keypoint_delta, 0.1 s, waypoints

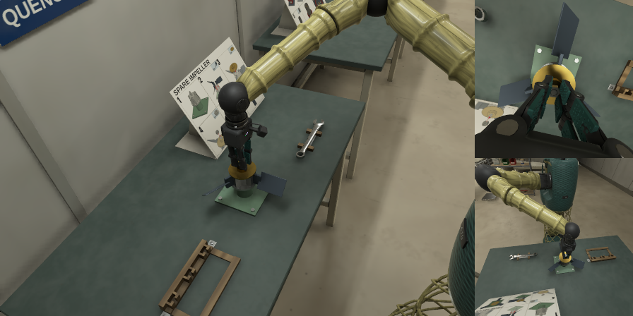R -56 793 807, 0 100 -1, -51 0 -86, 16. Camera 949, -6 69 72, 100 8 0

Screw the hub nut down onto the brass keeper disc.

R500499500512500476487501525
